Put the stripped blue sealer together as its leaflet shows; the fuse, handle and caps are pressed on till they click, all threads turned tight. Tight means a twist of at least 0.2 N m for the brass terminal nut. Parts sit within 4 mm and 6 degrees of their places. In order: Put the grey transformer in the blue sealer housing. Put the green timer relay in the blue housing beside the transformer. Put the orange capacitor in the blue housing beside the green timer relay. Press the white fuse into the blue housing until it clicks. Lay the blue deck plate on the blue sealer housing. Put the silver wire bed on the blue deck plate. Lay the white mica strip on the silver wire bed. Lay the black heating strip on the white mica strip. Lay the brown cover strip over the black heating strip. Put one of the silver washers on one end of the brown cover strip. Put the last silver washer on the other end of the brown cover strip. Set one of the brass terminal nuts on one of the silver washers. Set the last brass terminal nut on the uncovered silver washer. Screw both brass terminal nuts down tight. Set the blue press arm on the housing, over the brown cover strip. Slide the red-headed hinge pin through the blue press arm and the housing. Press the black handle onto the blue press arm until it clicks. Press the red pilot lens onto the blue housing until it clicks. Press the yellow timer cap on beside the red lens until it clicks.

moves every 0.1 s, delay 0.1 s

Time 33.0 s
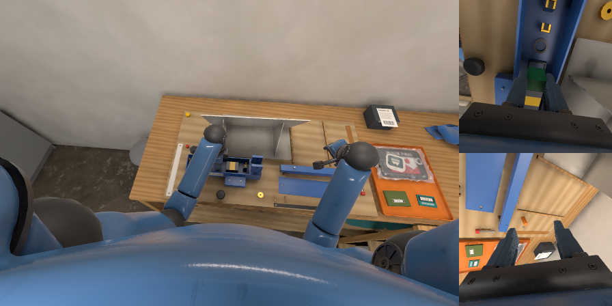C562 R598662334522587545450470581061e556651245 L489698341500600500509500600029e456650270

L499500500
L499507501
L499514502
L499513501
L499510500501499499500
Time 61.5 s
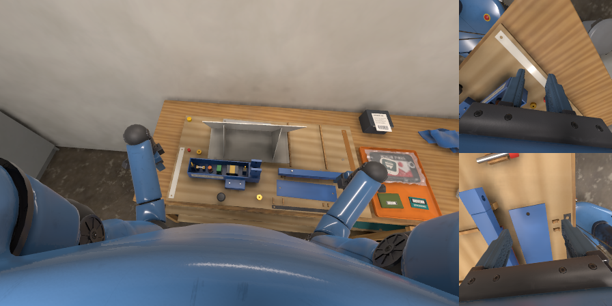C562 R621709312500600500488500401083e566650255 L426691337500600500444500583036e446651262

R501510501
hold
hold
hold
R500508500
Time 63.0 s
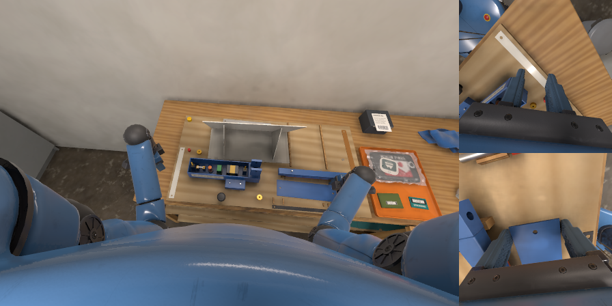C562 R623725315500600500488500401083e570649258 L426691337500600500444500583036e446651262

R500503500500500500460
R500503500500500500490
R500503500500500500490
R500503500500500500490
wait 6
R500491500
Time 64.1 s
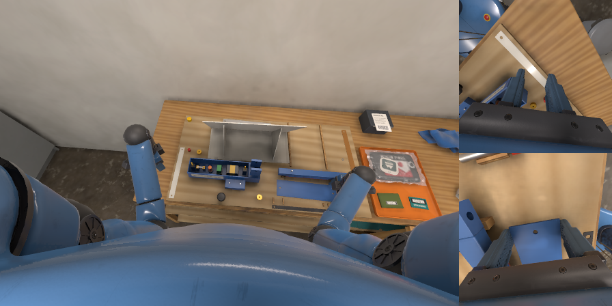C562 R623725315500600500488500401080e570649258 L426691337500600500444500583036e446651262

R500480500
R500474500
R499475500
R499484499
hold
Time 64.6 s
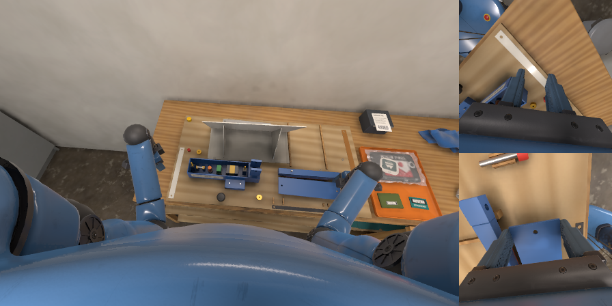C562 R623714315501600500488500401080e568650256 L426691337500600500444500583036e446651262

hold
hold
hold
R500486501501500500500
R500471501503500499500
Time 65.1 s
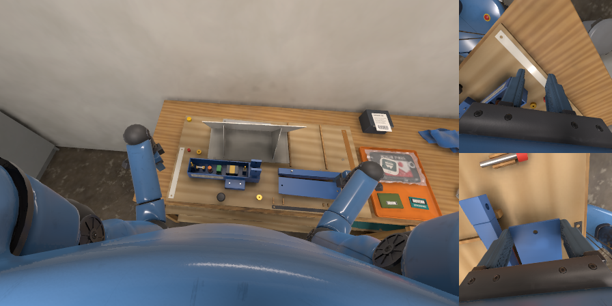C562 R623714314501600500488500401080e568650256 L426691337500600500444500583036e446651262

R500457501505500497500
R500448501506500496500
R496447502506500496500
R490453504505500497500
R477467508
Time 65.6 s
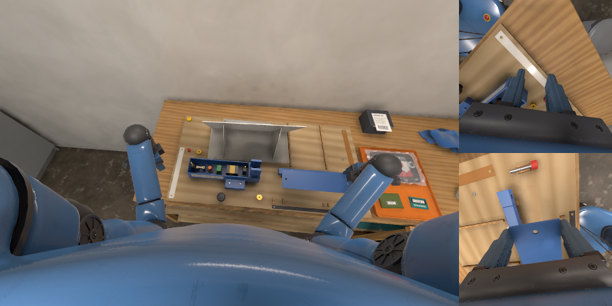C562 R622688316509599510489511401080e565651253 L426691337500600500444500583036e446651262

R463481512501500501500
R451492515500499503500
R444498517500499504500
R441500517502499504500
R440500517503499504500
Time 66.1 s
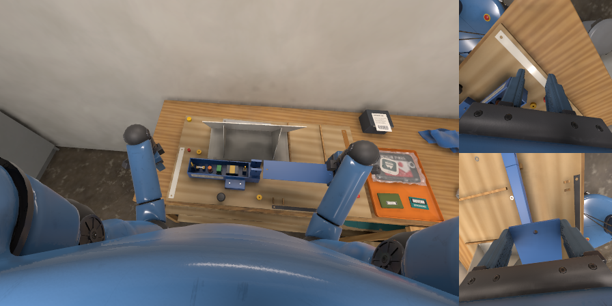C562 R598681323507599511489512401080e560651251 L426691337500600500444500583036e446651262

R441500517503499504500
R440500516502499504500
R440500515501499504500
R440500514500499504500
R439500513499499504500
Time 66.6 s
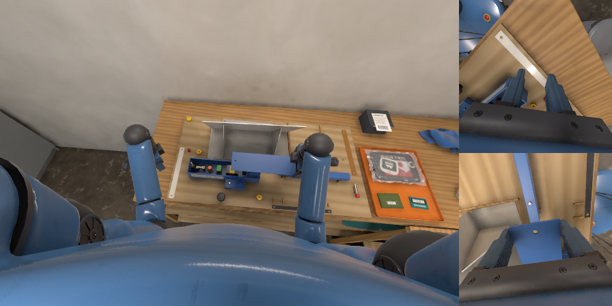C562 R565681332503599515490515402080e556651248 L426691337500600500444500583036e446651262

R439500512498499505500
R439500511498499505500
R440501510498499504500
R444504509498499503500
R450509508498499503500
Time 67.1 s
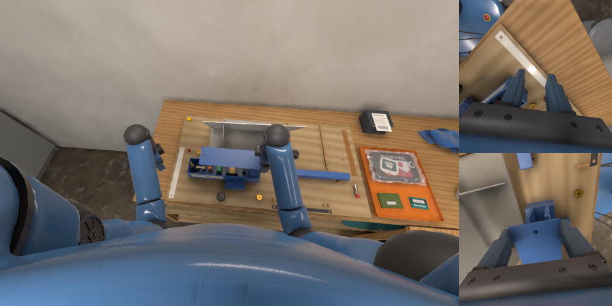C562 R533682338498599511490511401080e553650257 L426691337500600500444500583036e446651262

R464520505496499501500
R479529502494499500500
R491529500494500500500
R498523499495500500500
R500512499497500500500
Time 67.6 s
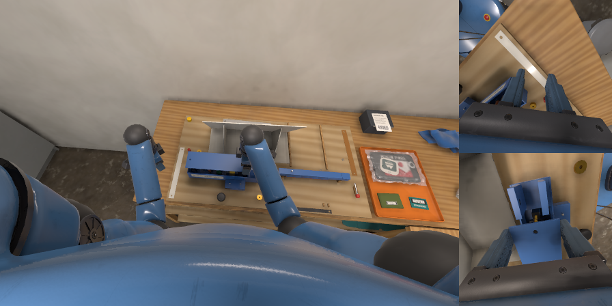C562 R519694339500600502491502400080e548649264 L426691337500600500444500583036e446651262

R500503500
hold
hold
R500506500
R500513500
R500512500
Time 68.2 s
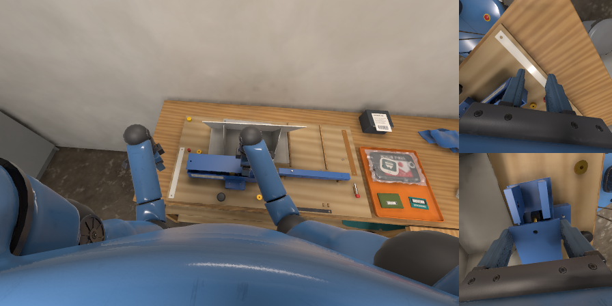C562 R519698339500600500491500400080e548648265 L426691337500600500444500583036e446651262

R500506500
R500503499
R499502499500501501500
R499505500
R500509500500500501500
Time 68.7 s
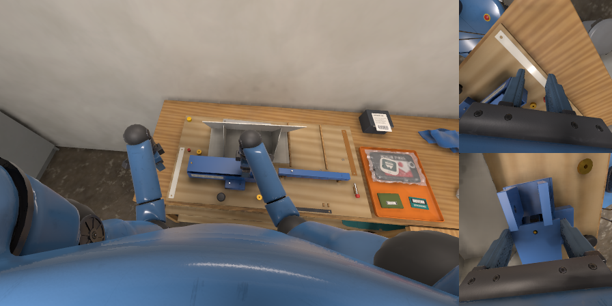C562 R519702339500600500491500400080e548649265 L426691337500600500444500583036e446651262

R500511500
R500512500
R500511500
R500510500
R500506499
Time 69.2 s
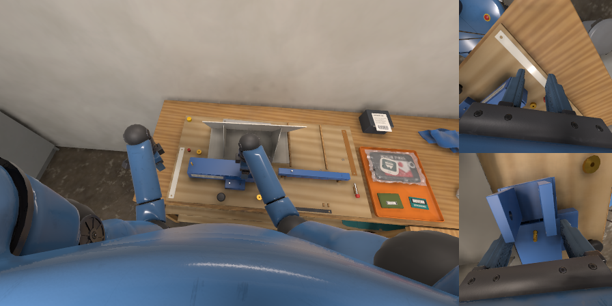C562 R519708339500600500491500400080e548649265 L426691337500600500444500583036e446651262

hold
hold
R501501500500500498510
R501501500499500498506
hold
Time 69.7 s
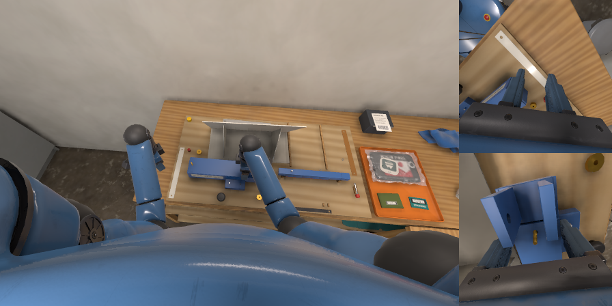C562 R519710339499600500491500400080e548649264 L426691337500600500444500583036e446651262

R500501500
hold
hold
hold
hold
hold
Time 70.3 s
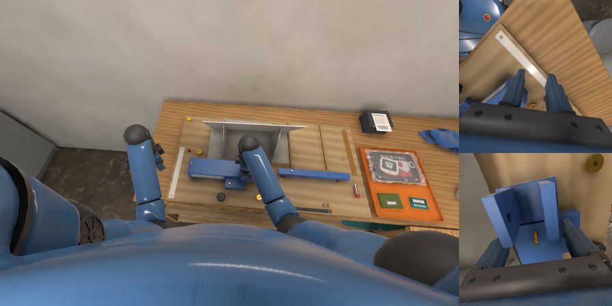C562 R519710339500600500491500400086e547648265 L426691337500600500444500583036e446651262

R500489500 L492489506504499500508
R500475500 L483476513508498501500
R500463500 L475464520512497501500
R502457499 L469455525516496501500
R509462497500502500500 L465450527517496501500
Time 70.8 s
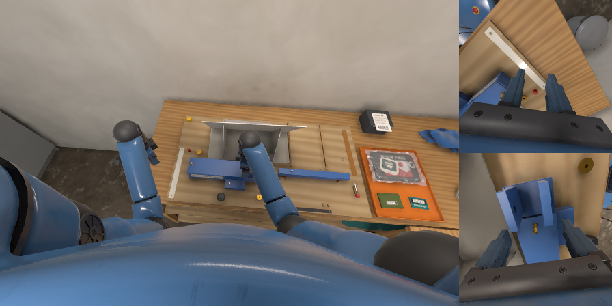C562 R519700339500600500491500400086e547648265 L419682342499599511442490581043e444651265

R518473494500505500500 L464450527517496501500
R532487490500509500500 L464451528517495500500
R544497487500512500500 L464452528516495499500
R547505485500513500500 L463457528513496497500
R544508486500512500500 L461463529510497495500
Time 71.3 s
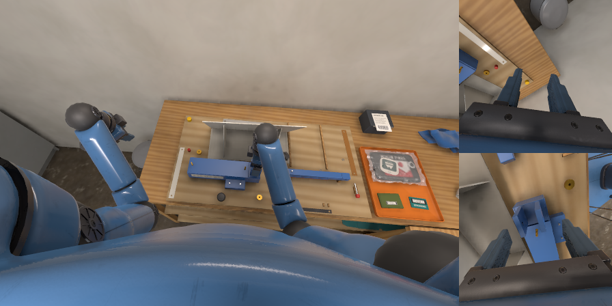C562 R532688335500600500478500402086e552650260 L400655358497591542435466568044e435647277

R533507489499509499500 L458470530507497492500
R522505493499506499500 L456477531504496490500
R510503497500503499500 L454484532500497487500
R503501500 L454489532497498486500
L460493528495498487500
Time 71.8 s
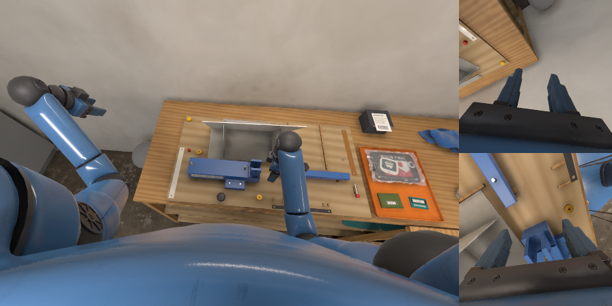C562 R548691330500600500464500407086e555651253 L376639375509586551426472561044e414634294

R500500500 L466497524494499488500
L470500521494499488500
L475500517495499490500
L481500513496499493500
L490501507
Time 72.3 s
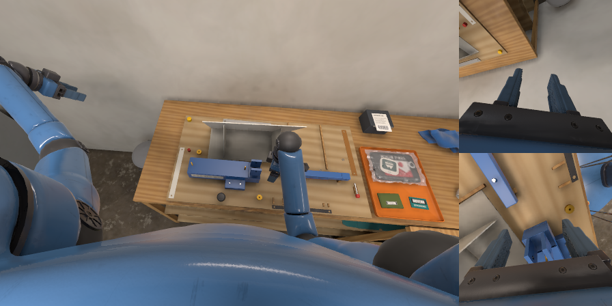C562 R548691330500600500464500407086e555651253 L357637388529586543421496561044e394609308

hold
L501501499500500500500
hold
hold
hold
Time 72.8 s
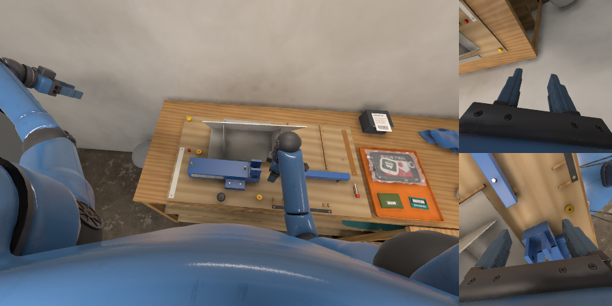C562 R548691330500600500464500407086e555651253 L355638390531586541420500560044e392603310

L500500500
hold
L500500499
hold
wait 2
B499501498
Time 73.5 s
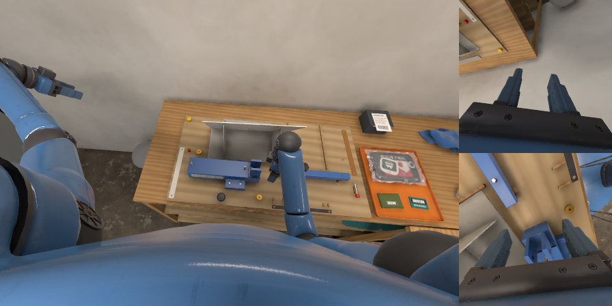C562 R548691330500600500464500407086e555651253 L355638389531586541420500560044e392604310

B496504491
B493507481
B490510472
B486513464
B483517455
